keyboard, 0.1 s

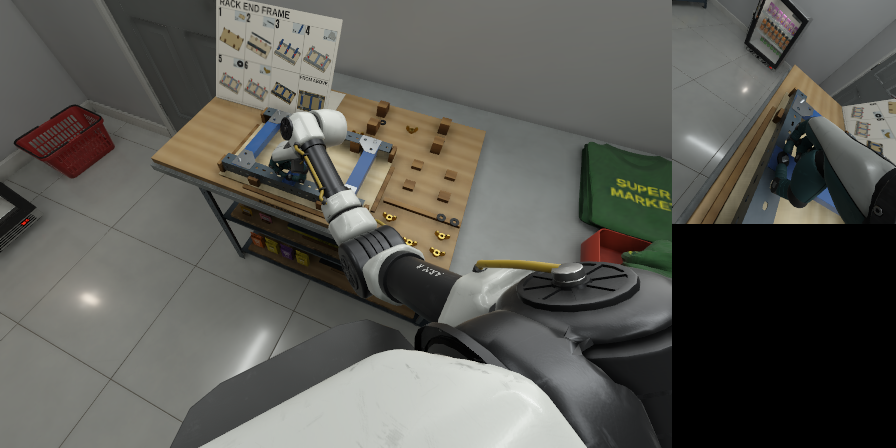R -124 634 548, -1 100 0, -91 -1 41, 9, tips 18 30 107, 18 64 108, 6 44 65, -10 42 58, -21 41 53. Base. Head -26 57. Camera 709, 0 84 54, 100 0 0

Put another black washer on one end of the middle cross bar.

> x3 thumb 0 -1 1 index -1 2 1
